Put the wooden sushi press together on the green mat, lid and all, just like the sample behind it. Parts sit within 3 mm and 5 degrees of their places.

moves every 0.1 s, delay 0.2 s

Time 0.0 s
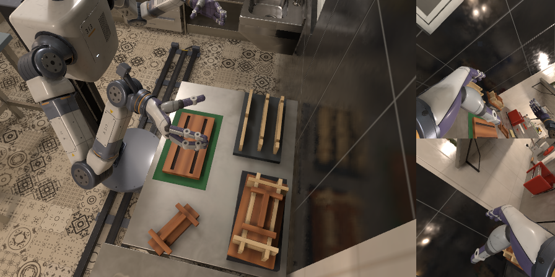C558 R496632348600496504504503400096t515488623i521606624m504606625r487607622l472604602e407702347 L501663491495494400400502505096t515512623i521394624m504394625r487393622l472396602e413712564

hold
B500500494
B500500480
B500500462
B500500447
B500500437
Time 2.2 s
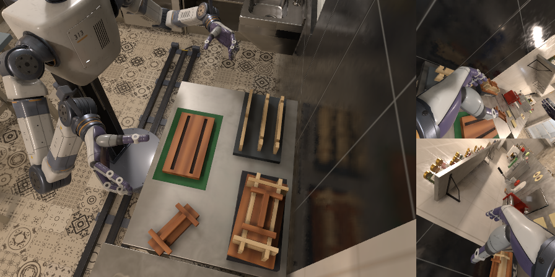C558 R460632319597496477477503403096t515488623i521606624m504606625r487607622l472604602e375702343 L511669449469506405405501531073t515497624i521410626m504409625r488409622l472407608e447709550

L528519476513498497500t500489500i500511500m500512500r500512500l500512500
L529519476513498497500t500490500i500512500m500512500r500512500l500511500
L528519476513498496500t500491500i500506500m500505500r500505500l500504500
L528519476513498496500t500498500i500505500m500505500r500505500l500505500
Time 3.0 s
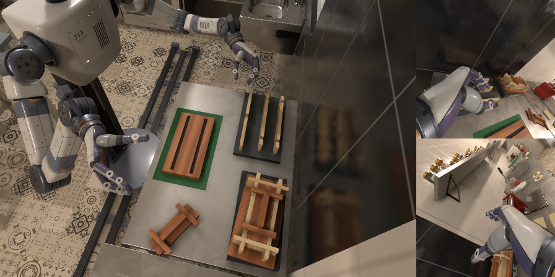C558 R460632319597496477477503403096t515488623i521606624m504606625r487607622l472604602e375702343 L534686430475540412404500527031t515477624i521432626m504431625r488431622l472429609e470702536

L528519475513498496500t500499500i500499500m500501500
L527520475512498496500
L527521476512498496500
L523525479511498497500
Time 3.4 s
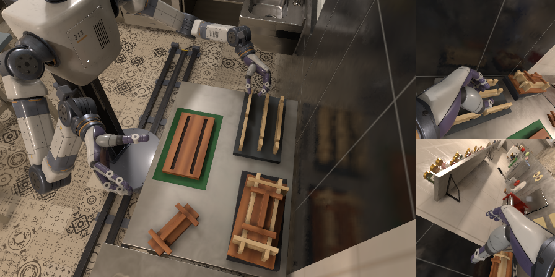C558 R460632319597496477477503403096t515488623i521606624m504606625r487607622l472604602e375702343 L545694421479556420403500525026t515473624i521433625m504432625r488431622l472429609e479700524

L519530483509498498500
L514533488506499498500
L509532492504499498500
L505530496
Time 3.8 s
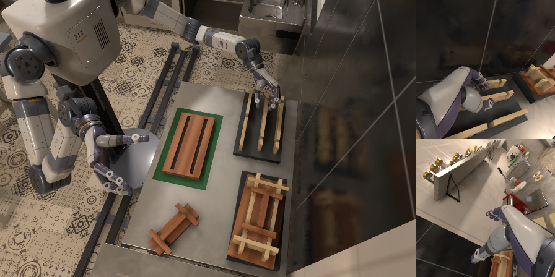C558 R460632319597496477477503403096t515488623i521606624m504606625r487607622l472604602e375702343 L554703414482566427403499523027t515474624i521432625m504432625r488431622l472429609e484697513

L502528499501499500500t500499500i500501500m500501500r500504500l500504500
L500523501t500495499i500503499m500502499
L499518500t500497500i500504500m500503500
L499510500t500495499i500503499m500502499
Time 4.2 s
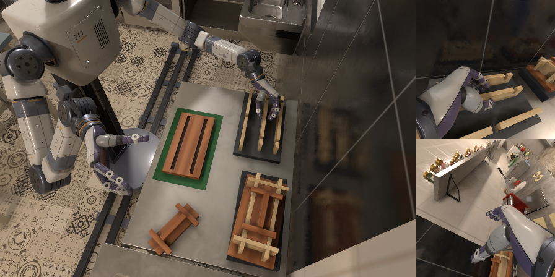C558 R460632319597496477477503403096t515488623i521606624m504606625r487607622l472604602e375702343 L556717412484569430403500523026t515473624i521432625m504433625r488433622l472432609e483699509

Lt500500501i500501500m500502500
Lt500496499i500502500
L500500500t500502501i500498501m500499501
Lt500501500i500500501m500500501
Lt500497500i500504500m500505500r500505500l500505500
